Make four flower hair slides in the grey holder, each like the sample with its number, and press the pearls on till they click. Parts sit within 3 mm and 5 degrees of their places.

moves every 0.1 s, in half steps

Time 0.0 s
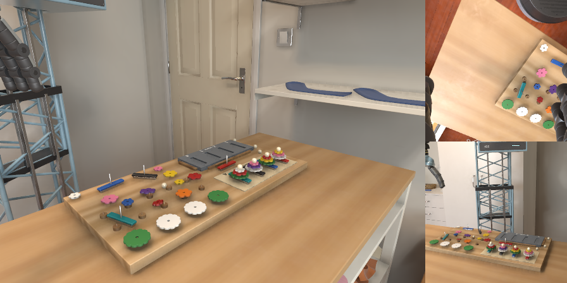C519 R408514366500600501530499595152t500408676i530590678m500590678r470590678e384339405

hold
Ri500503499r500503499
Ri500513494r500513494
Ri500520490r500520490
Ri500528483r500528483
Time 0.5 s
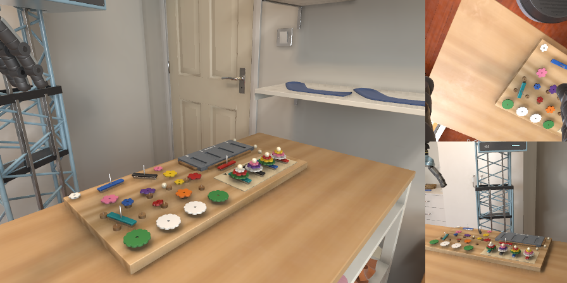C519 R408514366500600501530499595152t500408676i530606671m500590678r470606671e384339405

Ri500521485r500521485
Ri500511491r500511491
Ri500505496r500505496
hold
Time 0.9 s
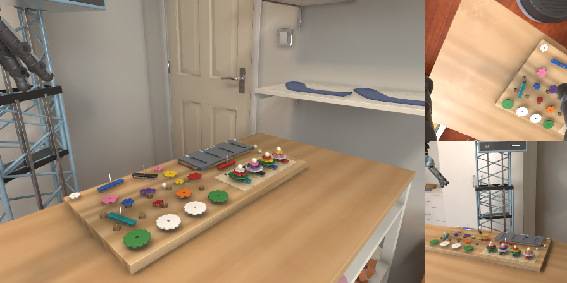C519 R408514366500600501530499595152t500407676i530619662m500590678r470619662e384339405

Ri500507494r500507494
R504496502t500504500m500497500
R508488506500498500500t500507500i500503497m500493500r500503497
R519484517500496500500t500510500m500490500
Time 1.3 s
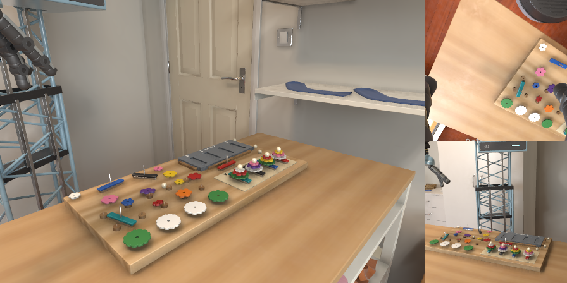C519 R409512367500600501529499596148t500413676i530624658m500584679r470624658e384338406

R531486525500494500500t500510499m500490499
R547492536500490500500t500510499m500490499
R558496544500488500500t500508500m500490500
R568500553500486500500t500507500m500490500
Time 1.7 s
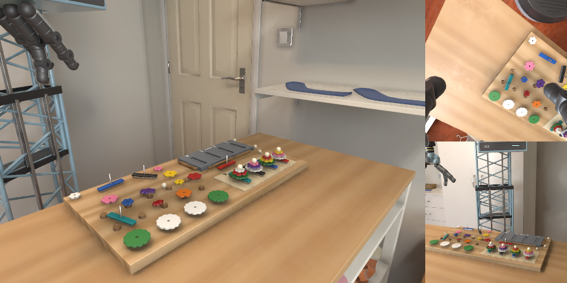C519 R419511375500600501522499598124t500424676i530625657m500571678r470625657e390335410

R576502559500484500500t500506500m500489500
R580506563500484500500t500507500m500489500
R580512563500484500500t500507500m500489500
R580514563500484500500t500508499m500489500
